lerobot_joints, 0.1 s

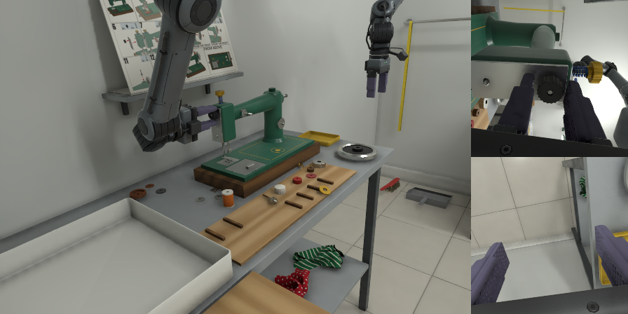R joints 61 84 -124 129 -35 -36 116, 158 -365 181, 0 0 -100, 0 100 0, 94. L joints 34 51 -93 57 22 83 -44, 385 276 213, 1 -100 0, -13 0 99, 34. Torso joints 617. Base. Camera -324 903 449, 66 -66 -36, -73 -68 -7
{"right_j1.pos": 61.3, "right_j2.pos": 84.5, "right_j3.pos": -123.7, "right_j4.pos": 129.4, "right_j5.pos": -35.5, "right_j6.pos": -36.4, "right_j7.pos": 116.4, "right_grip.pos": 100, "left_j1.pos": 34.2, "left_j2.pos": 51.2, "left_j3.pos": -93.2, "left_j4.pos": 57.1, "left_j5.pos": 21.6, "left_j6.pos": 83.4, "left_j7.pos": -44.4, "left_grip.pos": 36, "t1.pos": 617.1, "forward.pos": 0.0, "left.pos": 0.0, "turn_left.pos": 0.0}

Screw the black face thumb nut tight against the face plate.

{"right_j1.pos": 61.3, "right_j2.pos": 84.4, "right_j3.pos": -123.7, "right_j4.pos": 129.4, "right_j5.pos": -35.5, "right_j6.pos": -36.4, "right_j7.pos": 116.4, "right_grip.pos": 100, "left_j1.pos": 34.8, "left_j2.pos": 51.8, "left_j3.pos": -91.4, "left_j4.pos": 58.1, "left_j5.pos": 9.5, "left_j6.pos": 83.6, "left_j7.pos": -29.4, "left_grip.pos": 36, "t1.pos": 617.1, "forward.pos": 0.1, "left.pos": 0.0, "turn_left.pos": 0.0}
